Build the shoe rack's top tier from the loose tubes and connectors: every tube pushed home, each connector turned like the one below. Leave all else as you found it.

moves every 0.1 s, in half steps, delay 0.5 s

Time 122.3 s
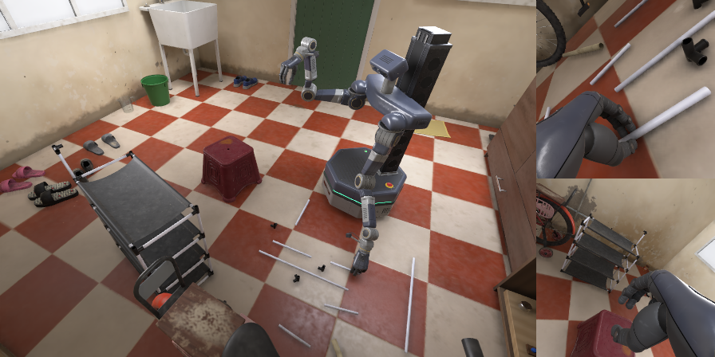C542 R526652622482595477423471443032t515523624i523570626m506570625r490540566l479539559e566685664 L625843442499600497542503591007t515465624i524443626m506443625r490457556l478458551e643761536

R501562462479506481500 L462450543522508510500
R501560461481506482500 L453454553530510513500
R502562460481508482500 L445458560532512514500
R503562462480508483500 L441460565533512516500
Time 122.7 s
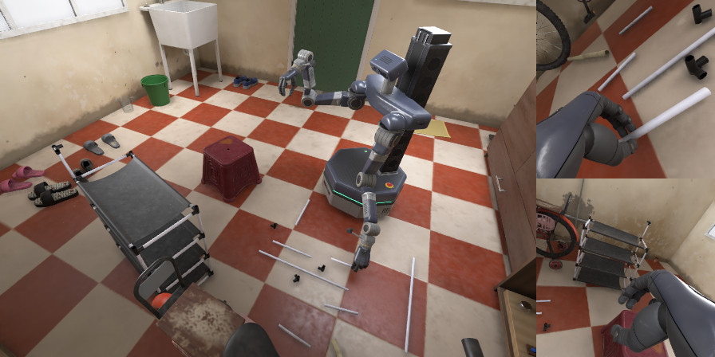C542 R527666613494592462417475451032t515523624i523570626m506570625r490540566l479539559e568697669 L624833443499600497542503591007t515465624i524443626m506443625r490457556l478458551e647762540

R503562462480506483500 L440462567533512516500
R502562460480506483500 L441462566532510514500
R502564460481506480500 L441462566532510514500
R501564462481506480500 L441462566533512516500
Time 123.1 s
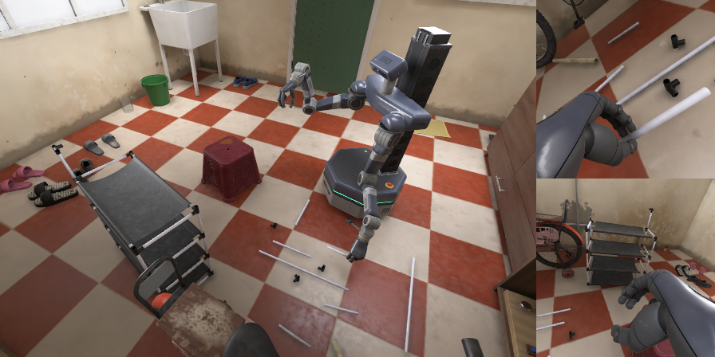C542 R528679603505586449411481459032t515523624i523570626m506570625r490540566l479539559e571711667 L616822452492599513547492588007t515465624i524443626m506443625r490457556l478458551e649762543

R502562460480508483500 L440462569533512516500
R502562460480508483500 L440462567532512514500
R502564460481506482500 L441464566532512514500m499504499
R501564462481506482500 L441464566533512516500
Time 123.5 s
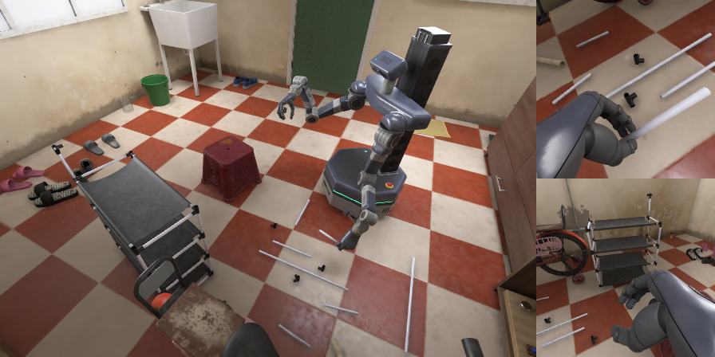C542 R529693594513576436407487466032t515523624i523570626m506570625r490540566l479539559e576725662 L603813468483592537556478580007t515465624i524443626m506443625r490457556l478458551e648762543

R505564461480508483500 L440464567533510516500
R505564461479508481500 L440464569532510514500
R502564460479506481500 L440464569532510514500
R502562460480506483500 L440464569532512514500
